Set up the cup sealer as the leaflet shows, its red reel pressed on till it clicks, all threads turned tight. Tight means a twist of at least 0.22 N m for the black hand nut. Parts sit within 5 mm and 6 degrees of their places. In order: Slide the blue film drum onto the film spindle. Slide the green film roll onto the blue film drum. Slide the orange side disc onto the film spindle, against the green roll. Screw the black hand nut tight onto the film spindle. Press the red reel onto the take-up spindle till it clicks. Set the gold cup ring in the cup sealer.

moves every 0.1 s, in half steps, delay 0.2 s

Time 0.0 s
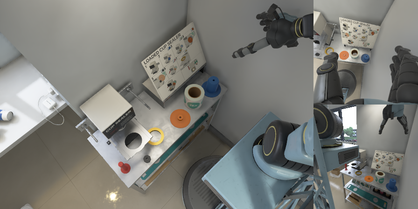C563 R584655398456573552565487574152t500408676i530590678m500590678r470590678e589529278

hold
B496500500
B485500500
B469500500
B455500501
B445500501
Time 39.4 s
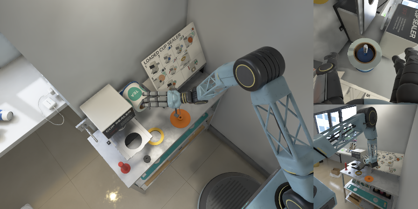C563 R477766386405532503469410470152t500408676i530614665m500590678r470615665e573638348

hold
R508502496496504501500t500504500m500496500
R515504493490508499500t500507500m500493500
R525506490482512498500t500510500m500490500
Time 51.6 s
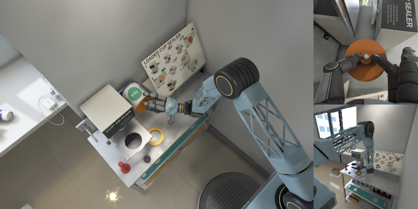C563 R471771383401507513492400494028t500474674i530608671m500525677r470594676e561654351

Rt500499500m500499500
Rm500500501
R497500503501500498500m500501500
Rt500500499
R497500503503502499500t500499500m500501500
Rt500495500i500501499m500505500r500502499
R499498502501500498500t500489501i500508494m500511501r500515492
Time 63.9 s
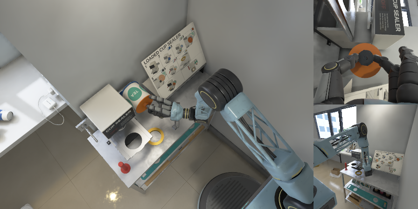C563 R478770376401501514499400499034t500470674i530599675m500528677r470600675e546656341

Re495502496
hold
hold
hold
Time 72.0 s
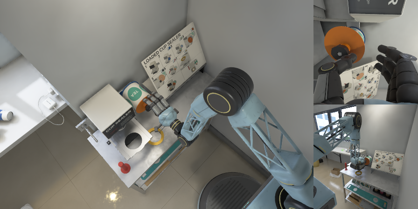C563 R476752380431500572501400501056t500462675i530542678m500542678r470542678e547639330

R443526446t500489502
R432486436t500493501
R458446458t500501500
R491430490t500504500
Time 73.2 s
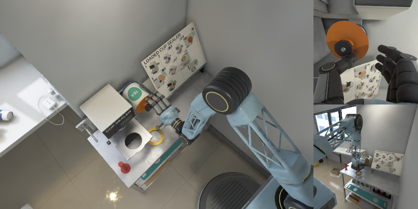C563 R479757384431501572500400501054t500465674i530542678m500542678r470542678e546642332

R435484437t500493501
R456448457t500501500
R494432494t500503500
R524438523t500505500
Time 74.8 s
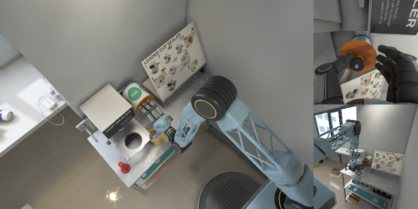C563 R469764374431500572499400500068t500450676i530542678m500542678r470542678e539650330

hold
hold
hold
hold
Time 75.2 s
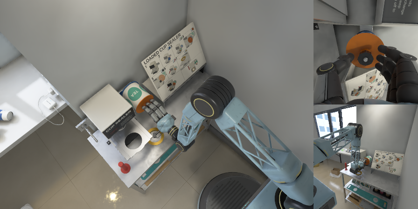C563 R473770378430500572500400500063t500455676i530542678m500542678r470542678e539655333

R480470484
R465442473
R467424473
R489426490
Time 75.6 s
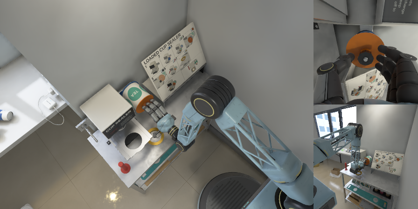C563 R472769378431500572500400500063t500456676i530542678m500542678r470542678e539654333

R517436517t500504499
R540452538t500505499
R551488552t500504499
R551522554
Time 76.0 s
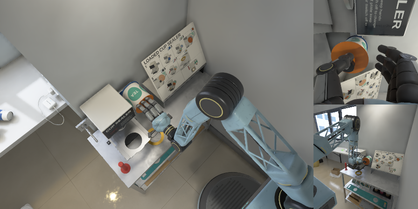C563 R468756374430501572500400501065t500453677i530542678m500542678r470542678e542641327

R533554537t500497500
R510570514t500493501
R482570485t500489502
R458558464t500482504
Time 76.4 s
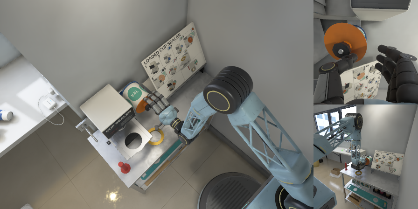C563 R477754383431501572500400501054t500464674i530542678m500542678r470542678e547641332

R437530444t500474505
R426514432t500466506
R440526447t500462505
R492506497500500500500t500468505i500494500m500494500r500494500 B500500500
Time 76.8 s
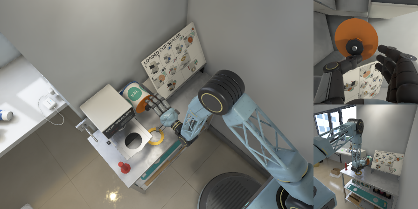C563 R478763384433501574497400498041t500477671i530542678m500542678r470542678e543648333

R494508500t500467505
Rt500467504
hold
R505500504t500502500
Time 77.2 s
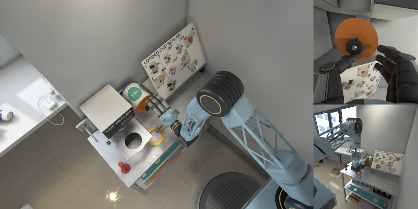C563 R478762384433501575493400495054t500462676i530539678m500539678r470539678e542647331

R503500503t500517499
R503500503t500520499
Rt500517499
R499500497
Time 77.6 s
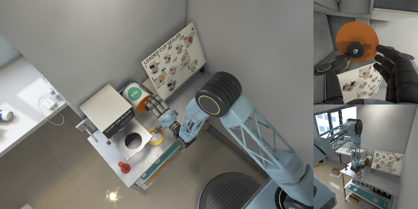C563 R477763383433501575496400497067t500445677i530536678m500536678r470536678e542648332

R496500494t500507499
R496508494t500507499
R496516494t500508498
R493526489500496500500
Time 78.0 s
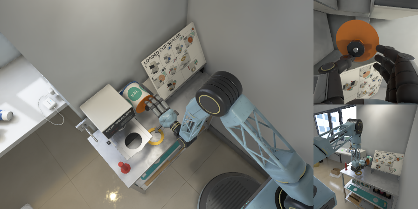C563 R478763383434501575496400497055t500458677i530536678m500536678r470536678e542648332

R489528483499494502500t500505499
R486526480499494502500t500503499
R486520485501496503500
R493512491
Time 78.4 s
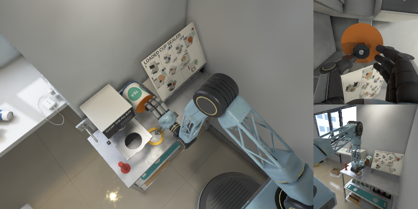C563 R476768382432500574496400497048t500464675i530536678m500536678r470536678e540652333

R499506497500498500500t500499500
Rt500497501
hold
hold
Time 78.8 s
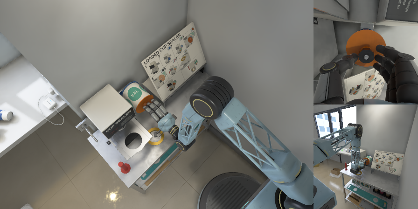C563 R474771379431499572497400496047t500466675i530536678m500536678r470536678e538656333

R498500499t500503501i500497500m500496500r500496500
R497498497499500502500t500507500i500493500m500493500r500493500
R496498494t500510500i500490500m500490500r500490500
R496500494497500501500t500505500i500489500m500494500r500489500
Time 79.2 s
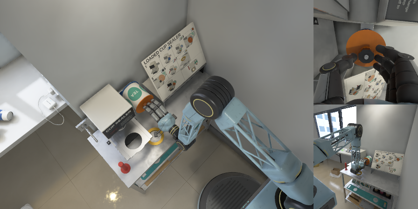C563 R474770379430500572497400496047t500464676i530535678m500534678r470534678e539656333

R497500497497500501500t500501500i500495500m500499500r500494500
Rt500501500i500500499m500498499r500499500
R498500499499500502500t500516495i500495498m500490497r500495498
Rt500530488i500487496m500483495r500488495
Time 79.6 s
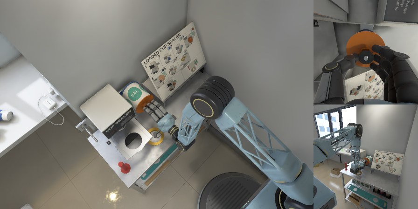C563 R474770379431500572498400498038t500469676i530525678m500530679r470524678e539655333

R500500500497500501500t500539482i500481494m500477493r500482493
R501496498494500506500t500536483i500486495m500476492
R501494498470500532500t500533484m500472491
R501492498446500558500t500530487i500495499m500474493r500499501
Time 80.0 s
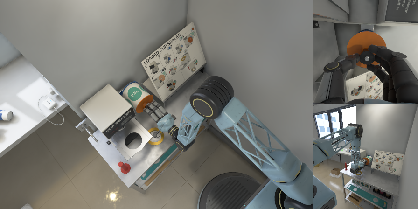C563 R473771379431500572499400499034t500474675i530514675m500532678r470511673e539656333

R500490500430500573500t500526489i500499500m500478494r500503502
R502490501424500578500t500524490i500501500m500479494r500504502
R500488500424498579500t500523491m500480495r500504502
R503488503426498580500t500520492i500503501m500481495r500504501
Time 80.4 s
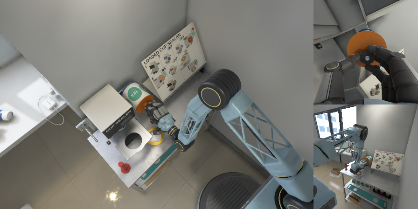C563 R473772378431501573535412533036t500474675i530510674m500533679r470509673e547659343

R504492506426498580500t500519493i500502501m500483496r500502501
R504492506426500580500r500502501
R506490506426500580500
R506488508426500578500t500521492m500481495
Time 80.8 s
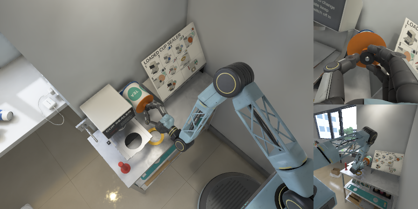C563 R473772378431502572568468566037t500473675i530513675m500533679r470513674e563666357

R506498508426498578500
R507498509428498579500t500519493i500501500m500483496r500497499
R507498509428498579500r500499499
R506504506426498578500
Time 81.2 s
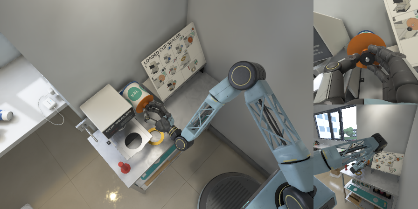C563 R472770378431502572569531565036t500473675i530514675m500533679r470515676e582679370

R502504505426498578500
R506500506430498573500t500519493r500494498
R506502508453498549500
Rt500520493i500499500m500480494r500494498
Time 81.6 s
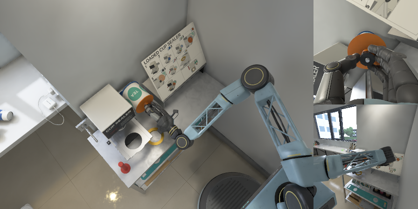C563 R473770378431501572536587534035t500474675i530514675m500533680r470516676e601700377

hold
R496502499t500518494m500481495
hold
R498502499487498514500t500516494i500501500m500482495
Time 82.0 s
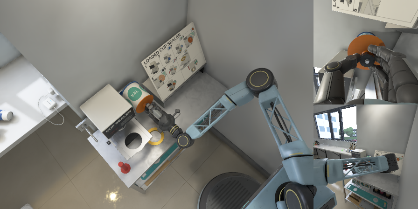C563 R474770379430501572517597516034t500475675i530514675m500533680r470519676e609709378

R498502499467498535500t500515495i500501501r500493498
R498502499462498542500i500502501m500483496
R496500499476500528500
hold
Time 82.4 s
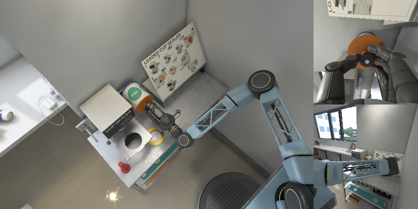C563 R474770379430501571508599506035t500475675i530514675m500533680r470520676e613714378

R501500503
Rt500513495m500481495
Rt500510497m500486497r500495499
R502502501t500503499m500495499r500498499
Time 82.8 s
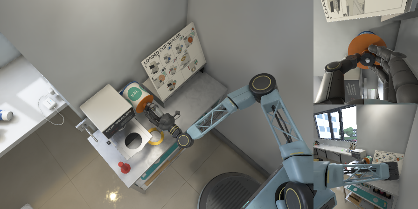C563 R473770378430500571496600496035t500476675i530515676m500534680r470519676e615720378

R502504501t500499500m500501500r500501500
R502506501497500501500i500501500
R504508501t500499500i500502500m500501500r500501500
R504508499497500501500m500501500r500501500
R504508499t500498500i500504500m500503500r500503500
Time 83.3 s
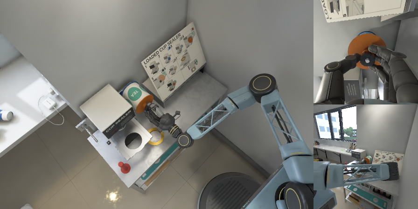C563 R473770379430500571496600495039t500473675i530516676m500535680r470521677e616720378

R503508499t500494499i500510501m500505499r500510500
R503508497t500489500i500516502m500506499r500516501
R510506491499500502500t500485499i500518502m500507498r500515501
R517502482t500485500i500517502m500509499r500513501
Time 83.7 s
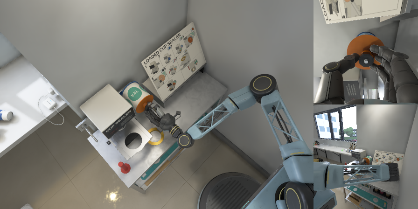C563 R474772379430500571495600495047t500468676i530522676m500539680r470526677e617721378

R524500474t500491500m500506499
R527500471505500493500t500497500m500502499e506488502
R518502479529500470500i500503500m500499500e472440507
R506500489556500441500m500497500r500501500e432394506
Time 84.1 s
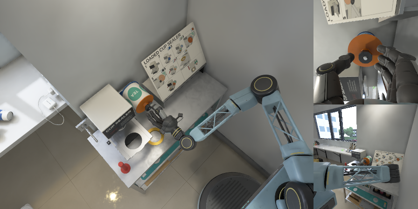C563 R477772376430500571494600494068t500455675i530539678m500546678r470540678e618723378

R496500499575500424500m500497500
R496500499579502417500m500497500
R498500499579502417500
R496500499578502417500
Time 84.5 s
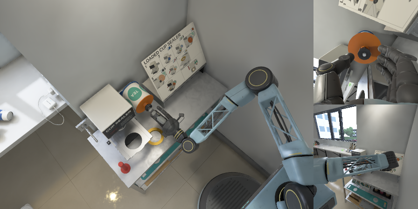C563 R480772373429500571533588533066t500455675i530542678m500544678r470542678e608706378

R498500499579502417500
R498500499579502417500
R498500499579504417500
R498500499579504417500
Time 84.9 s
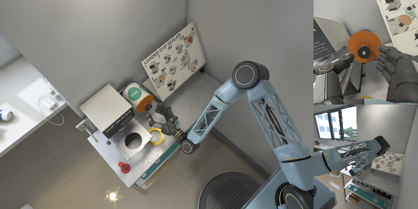C563 R480772373429500571568528568065t500455675i530542678m500543678r470542678e587683372

R499500497579502417500
R499500497579502417500
R498500499579504417500
R498502499579504417500
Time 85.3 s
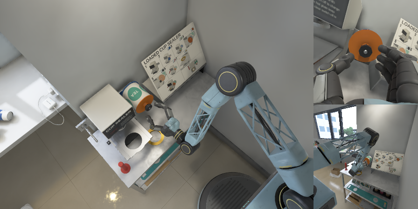C563 R480772373430500571565460564065t500455675i530542678m500543678r470542678e566668360

R498502499579504417500
R498502499579504417500
R498500499579502417500
R501500498574502420500
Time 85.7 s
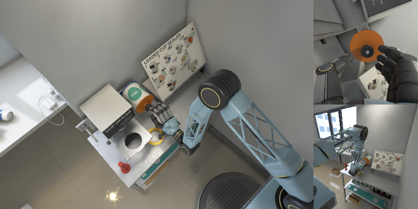C563 R480772373430499571526406524065t500455675i530542678m500543678r470542678e547659343

R504500495551504446500
R508500490523504476500
R510502491
R510500491
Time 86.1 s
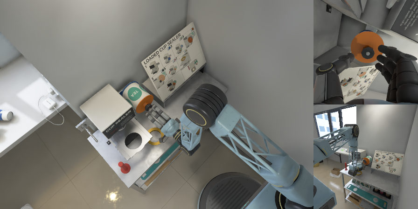C563 R480772373430499572475407474065t500455675i530542678m500543678r470542678e532656326

R506500494
R503500497
hold
hold
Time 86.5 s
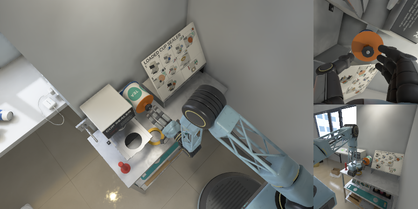C563 R481772371431499572474407474065t500455675i530542678m500543678r470542678e531656325

R500498481500500494500
R499496461501502485500
R495492435503504478500
R489490416506506470500
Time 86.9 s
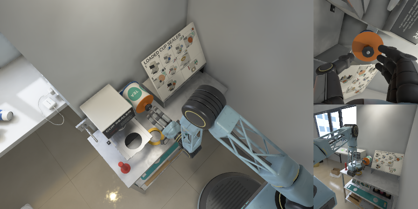C563 R482772369431501572471408474065t500455675i530542678m500543678r470542678e531656325

R484492399505506466500
R477492388505506466500
R472492386505506466500
R465496386505506466500
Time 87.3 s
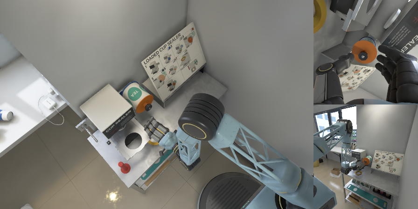C563 R480771354434510574455415472065t500455675i530542678m500543678r470542678e527648312

R461498387505508466500
R456502388503508467500e485476416
R451506390503506467500e486484423
R450510394503506467500e483492426
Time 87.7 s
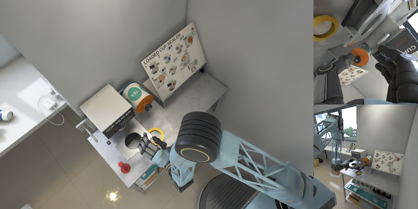C563 R473770329442523578433432471065t500455675i530542678m500543678r470542678e522640293

R442514398505506468500e478504429
R437520400504506465500e476514435
R434528409504506463500e473528442
R431532417502508463500
